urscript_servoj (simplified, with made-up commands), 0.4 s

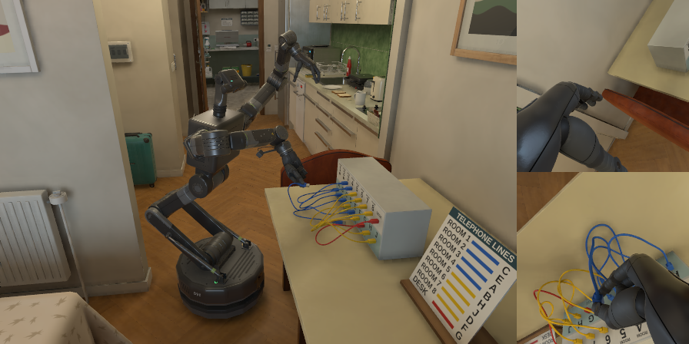R joints 127 43 -109 115 69 -80 -55, 555 -238 952, 75 -58 -33, -2 47 -88, 0, tips 15 37 124, 16 57 125, 6 45 63, -10 42 56, -22 42 51. L joints 156 52 -83 87 101 -112 38, 400 300 1266, 0 0 -100, -100 0 0, 96, tips 15 12 123, 21 -106 124, 4 -106 125, -13 -107 122, -28 -104 102. Torso joints 176. Base. Camera 905 -1456 1557, -37 84 -40, 92 40 -2
right: servoj([2.2091, 0.7583, -1.9095, 2.0145, 1.2005, -1.3971, -0.9651])
right: rq_move(255)
right: set_thumb([0.015, 0.037, 0.124])
right: set_index([0.016, 0.057, 0.125])
right: set_middle([0.006, 0.045, 0.063])
right: set_ring([-0.010, 0.042, 0.056])
right: set_little([-0.022, 0.042, 0.051])
left: servoj([2.7216, 0.9061, -1.4495, 1.5129, 1.7658, -1.9603, 0.6580])
left: rq_move(0)
left: set_thumb([0.015, 0.012, 0.123])
left: set_index([0.021, -0.106, 0.124])
left: set_middle([0.004, -0.106, 0.125])
left: set_ring([-0.013, -0.107, 0.122])
left: set_little([-0.028, -0.104, 0.102])
set_torso([0.176])
set_base([0.000, 0.000, 0.0000])

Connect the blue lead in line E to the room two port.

right: servoj([2.2259, 0.5476, -1.9684, 2.1318, 1.0790, -1.4620, -1.0612])
right: rq_move(253)
right: set_thumb([0.019, 0.065, 0.111])
right: set_index([0.021, 0.030, 0.112])
left: servoj([2.7198, 0.9069, -1.4500, 1.5143, 1.7656, -1.9587, 0.6586])
